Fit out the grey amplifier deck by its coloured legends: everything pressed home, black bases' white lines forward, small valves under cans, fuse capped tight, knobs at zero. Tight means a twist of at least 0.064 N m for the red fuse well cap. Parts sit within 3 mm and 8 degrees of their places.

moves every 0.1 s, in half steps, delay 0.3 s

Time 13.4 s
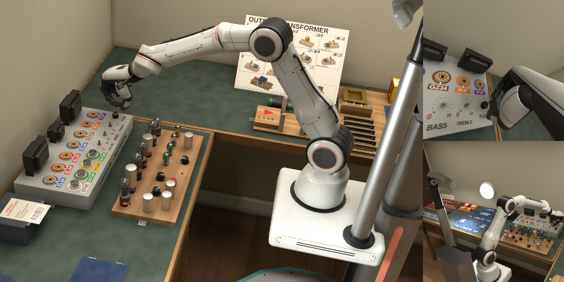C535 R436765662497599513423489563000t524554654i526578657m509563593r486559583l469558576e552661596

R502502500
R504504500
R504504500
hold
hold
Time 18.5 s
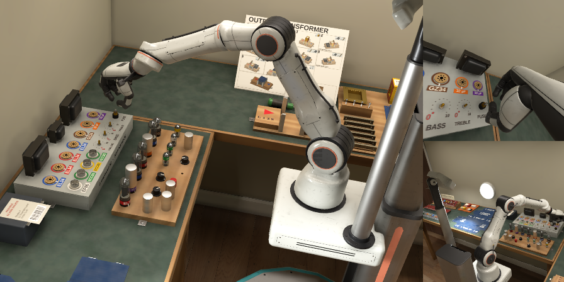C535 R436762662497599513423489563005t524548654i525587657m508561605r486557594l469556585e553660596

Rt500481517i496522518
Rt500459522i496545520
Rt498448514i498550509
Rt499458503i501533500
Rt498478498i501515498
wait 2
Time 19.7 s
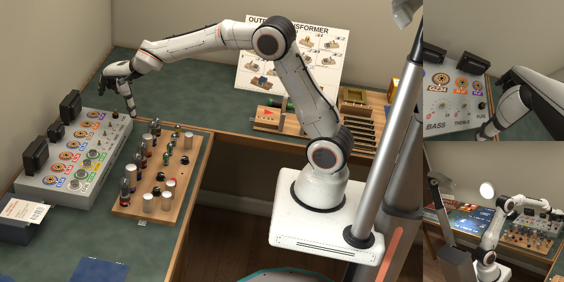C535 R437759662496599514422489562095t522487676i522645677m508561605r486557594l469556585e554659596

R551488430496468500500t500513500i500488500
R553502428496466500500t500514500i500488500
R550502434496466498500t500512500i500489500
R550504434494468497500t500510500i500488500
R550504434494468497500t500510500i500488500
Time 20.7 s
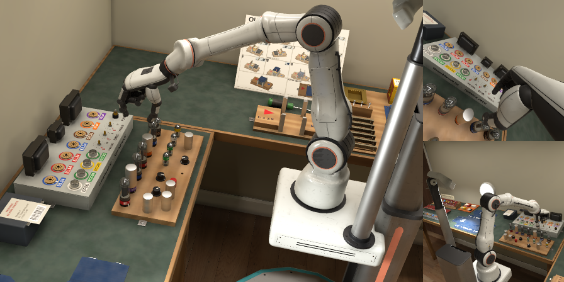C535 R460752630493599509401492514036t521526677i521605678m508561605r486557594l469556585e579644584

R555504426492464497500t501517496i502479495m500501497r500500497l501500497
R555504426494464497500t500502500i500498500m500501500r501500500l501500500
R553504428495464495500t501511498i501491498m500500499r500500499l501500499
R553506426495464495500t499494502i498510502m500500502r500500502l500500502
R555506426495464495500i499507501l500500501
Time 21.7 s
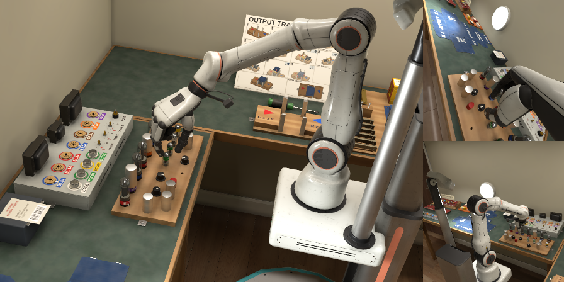C535 R488756590494600500414495450020t521538677i522595678m509562605r486557594l470555585e598641574

R506546497
R504526498
hold
hold
R500500500i500501500
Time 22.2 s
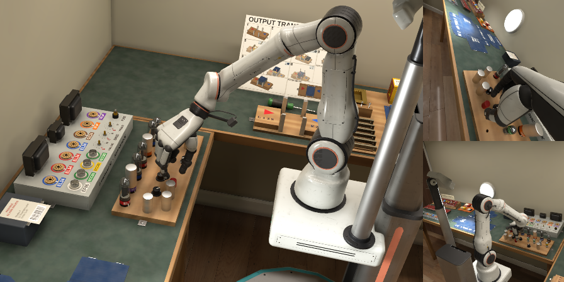C535 R491771585495600498418495442020t521537677i522595678m508562605r486557594l470555585e590641578

R498516500
R496530500m499500500
R498534500500502500500
R500530502i501500500
R502516500500500500500m499500500
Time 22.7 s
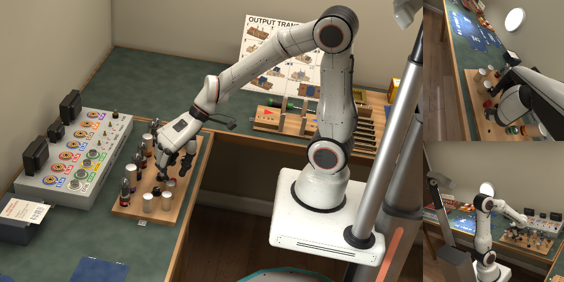C535 R491774584496600497418495442021t521537677i523596678m508562605r486557594l470555585e588642578

hold
Rm499500500
Rt501500500i501500500
Rt501502500i499500500
R500500500t501505500i500498500
R500498500
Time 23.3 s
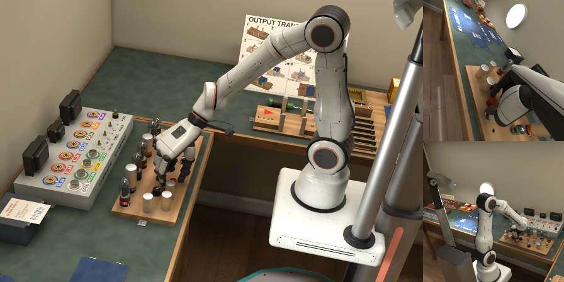C535 R491779585496600498418495443020t521537676i525595678m506562606r486557594l470555585e584643580

Rt500505500i500498500
Rt500504500i500498500
Rt500503500m499500500
Rt500504500i500498500
Rt500504500i500498500
Rt500504500i500498500
Rt499504500i500497500m499500501
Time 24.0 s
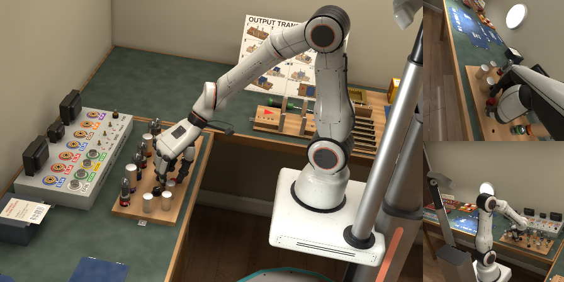C535 R491779585496600498418495443012t522544677i525593678m506562605r486557594l470555585e584643580

Rt499504500
Rt500504500i501497500
R502494500t500504500i499496500
R502478500t501503499i499497499m501500500r500500499
R500460502t501509497i499490497m502500496r500500496l500501497
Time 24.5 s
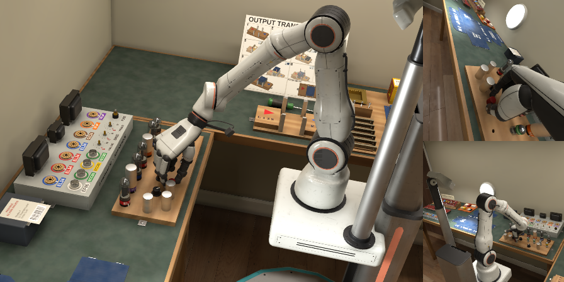C535 R491779585496600498418495443005t521550677i526592678m505561605r486557594l470555585e584643580

R500440502t502515494i500484494m502499495l501500496
R497424506i500484495m501500495r500500496l501501496
R488418519t502516495m501500495r500500496l501501496
R476422535m501500496r500500496
R461442558500498498500m501500496r500501496l500501497
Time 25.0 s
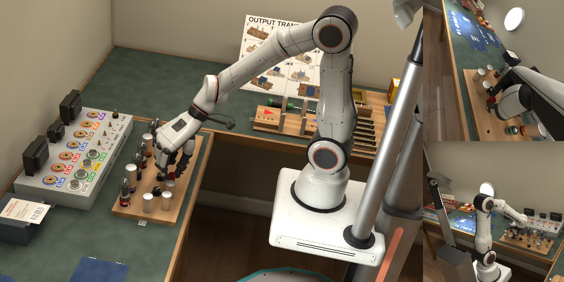C535 R490771585495600498418495443002t521553676i525590678m507561602r486557591l470556582e590642578

R449464574500496498500m501500496r499501496l500501497
R444486582498496498500t501515495i500484495m501500496r499501496l500501497
R441496586m501501496r500501496l500501497
R441500586500498502500
R441500586502498502500m500502498r500502498l500501498
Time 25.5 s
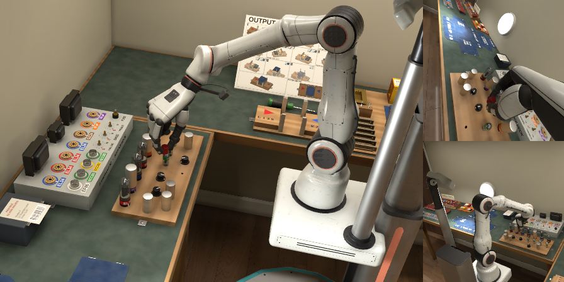C535 R482754596496600498419495442001t521553676i524590678m508561595r486558585l470558576e589642579

R441500588502498500500
R441500586500498500500
R442500584502496502500t501516495m500501499r499502499
R441498586
R444498582502498502500
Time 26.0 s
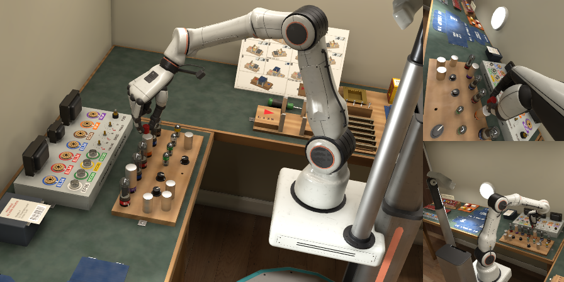C535 R466753620497600497420496440002t520553676i522589677m509563590r486559580l469559573e570650594

R444498582
R446500576500498502500
R449498574
R454504565502498502500
R459514557t501516494
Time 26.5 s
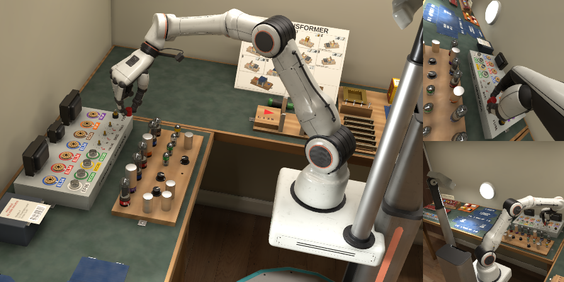C535 R449753644497600497422496437003t520553676i522589677m509564589r486561580l469560572e553666610

R471526541
R485530520502500502500
R495524505
R500510500t501515495
hold
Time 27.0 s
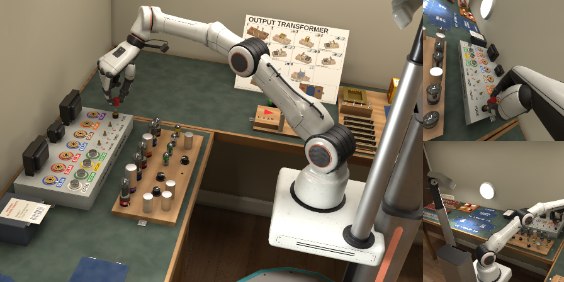C535 R438757661498600496423496436003t519553676i522589677m509564589r486561580l469560572e541690623

hold
R500498498
hold
hold
R506504497
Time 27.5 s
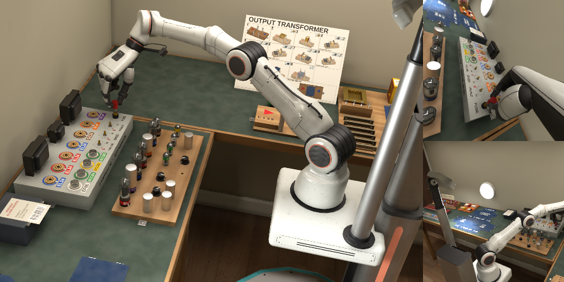C535 R437760662497600497424496436003t519553676i522589677m509564589r486561580l469560572e541692623

R509512495
R506516497
R504514498
R502506498
R502500498t500515495i503484495
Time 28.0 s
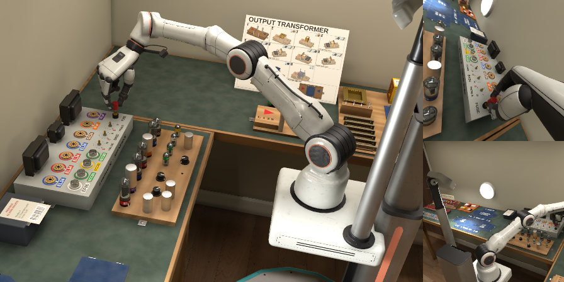C535 R437762661497600497424496436003t518553676i522589677m509564589r486561580l469560572e541691623

hold
hold
hold
R502500498
R502504498
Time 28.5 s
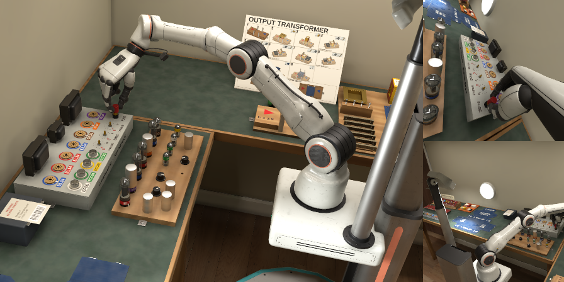C535 R438764661497600497424496436003t517553675i523589678m509564589r486561580l469560572e541691623

R502506498
R500506500
R500506500
Rt504515495
hold
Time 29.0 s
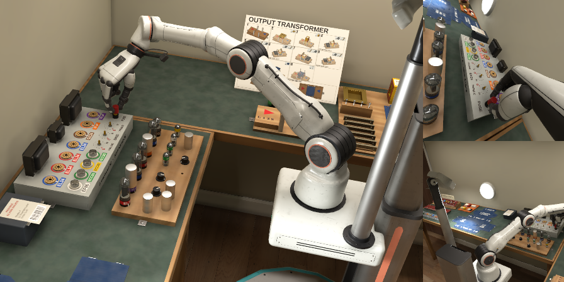C535 R438765661497600497424496436002t516553675i523589678m509564589r486561580l469560572e541691623

hold
R504496497500512500500
R504496497500526500500t503514496i501485496
R502496496502542502500
R502496496502556502500t504513496i502486496
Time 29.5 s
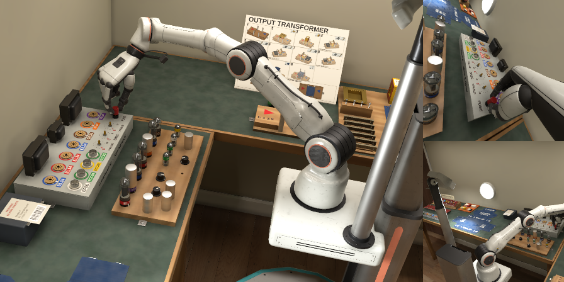C535 R437766662497600497424496436003t517553676i523589677m509564589r486561580l469560572e541691623

R503496494502566500500
R502496496502568500500i502486496
R503496494502564502500
R500496496502558500500
R500496496502550500500
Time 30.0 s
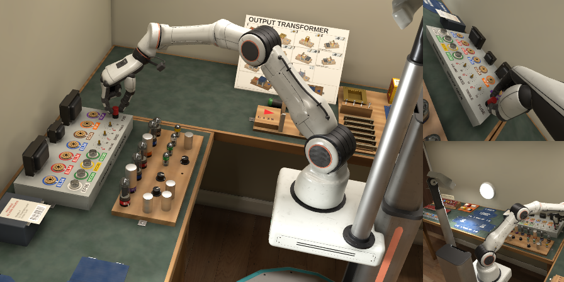C535 R437766661496600498404495474003t517553676i523589678m509564589r486561580l469560572e548673615

R502496496504544500500
R500496496504540500500
R500496496502536498500
R500496498502532498500
R500496498502532500500
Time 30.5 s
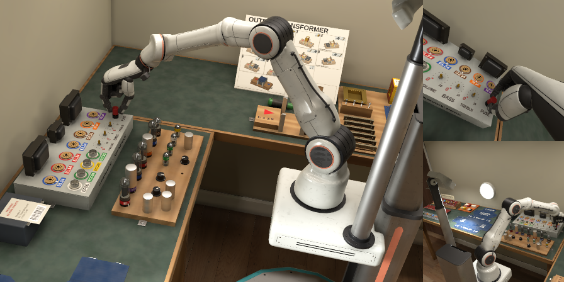C535 R437766660495600500403495525003t518553676i523590678m509564589r486561580l469560572e553663605

R500496496502532500500
R500498498502534498500
R500498498502536498500
R500498498502538498500
R500498498502546498500
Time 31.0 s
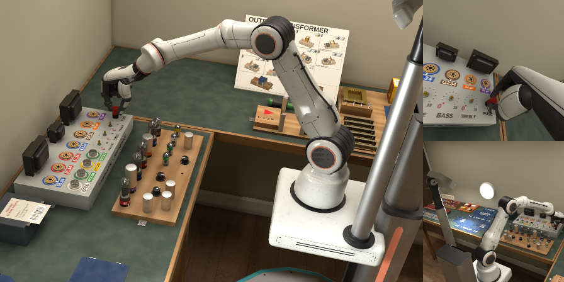C535 R437766660495600501417495555003t518553676i523590678m509564589r486561580l469560572e553661599

R498498498502554498500
R498498498502562498500
R498498500502566498500
R498498500502570498500
R498498500500572498500
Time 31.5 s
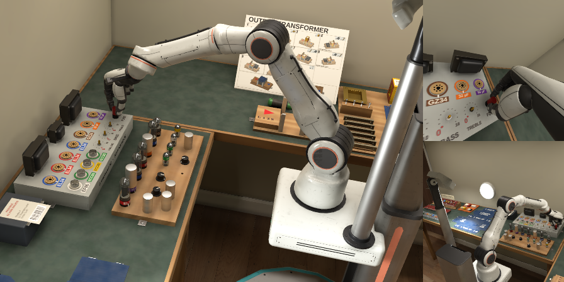C535 R436766660496600503446495584003t518553676i523589678m509564589r486561580l469560572e549663595

R498498502500568498500
R498498502500566496500
R500498502500552496500
R502498500500534498500
R502498500500520498500
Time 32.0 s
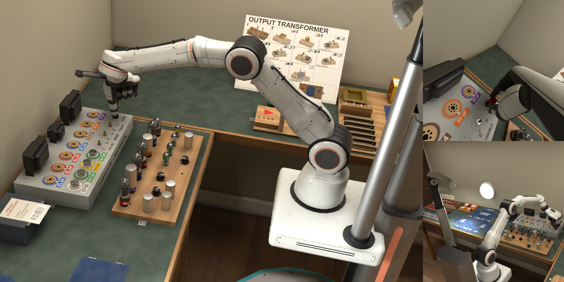C535 R435766660498600504508496600003t518552676i523589678m509564589r486561580l469560572e535676593

hold
hold
R508496501t502512497i501489497
R512492503500498500500t501505499i500496499
Rt499500500i500501500
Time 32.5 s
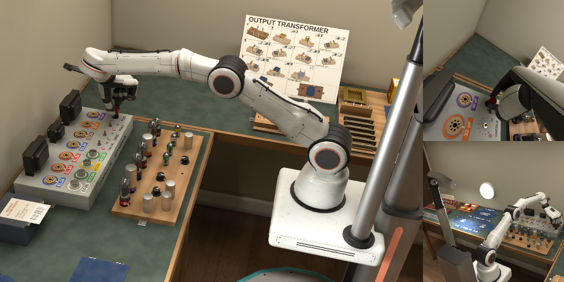C535 R435766660500600505537495593003t518552676i523589678m509564589r485561580l469560572e526691595

R508494503500496500500t499500499i500502500
R506496503500486498500t498500499i500503500
R504496502500474500500t499500499i500503500
R504496500500456500500t499498499i500505500m500500501r500500501l500500501
R504498500500440500500t501490499i499506500m500499507r500500504l500500504
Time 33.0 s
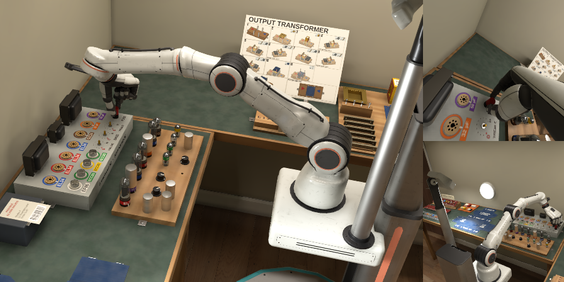C535 R436766660500600505535495593007t519548677i523589678m509564589r485561580l469560572e527688595

R504498498500432502500t503489500m500497511r500499506l501497507
R504496498500432502500t503492500i499501500m499498511r501495507l501498504
R504496498500432502500t502498501m499500507r500497507l501497505
R504498500500432502500m500500503r500499506l501498505
R504498500498436504500t500501500i499498500m500500503r500501504
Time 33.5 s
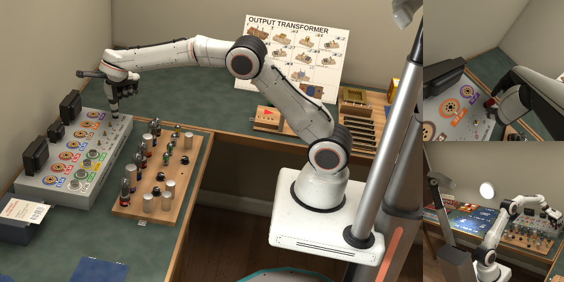C535 R436766661500600505491495599020t519539676i522597678m509562596r486560584l469558577e538672594

R504496498498442504500t500501500m500500503r500500503l501500503
R504496500500450504500
R504496500500458502500
R502496502498464502500
R502496502498466502500
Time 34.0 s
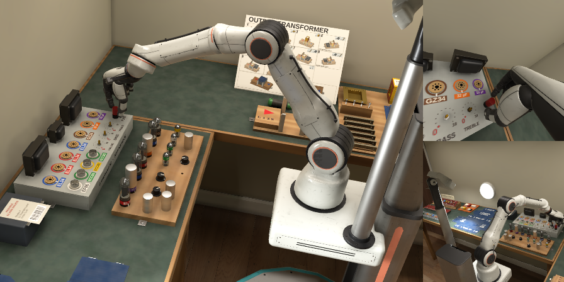C535 R436765661497600504435495576021t521537676i521596678m509561604r486557593l470555584e550662596

R502498500500466502500
R502498500500468502500
R502498500498468502500
R504498500498464502500
R502498500498462502500
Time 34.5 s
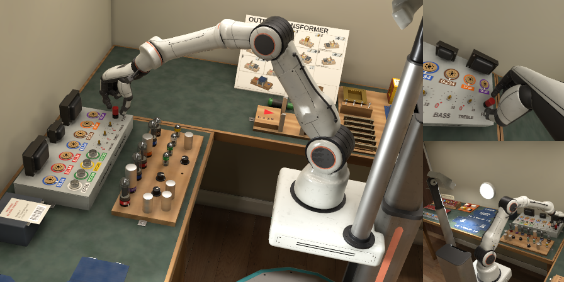C535 R436765661496600503412495548020t521537677i521596678m509561605r486557594l470555584e553661600

R502498502498456502500
R500498500498448502500
R500496500498444502500
R502498500498436502500
R502498500498432502500
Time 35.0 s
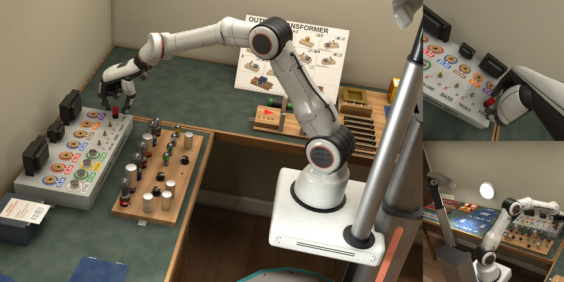C535 R436765661496600502401496514020t521537677i521596678m509561605r486557594l470555584e552665606

R502500500498434500500
R502500500496440500500
R502500498496454500500
R502500498498470500500
R502498498498486500500
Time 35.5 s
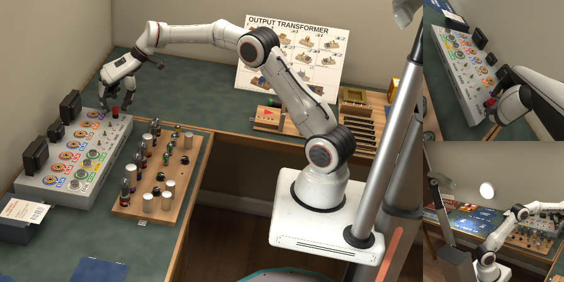C535 R436765662495600500410496456020t521537677i521596678m509561605r486557594l470555584e546679618

hold
hold
hold
hold
Rt500501500
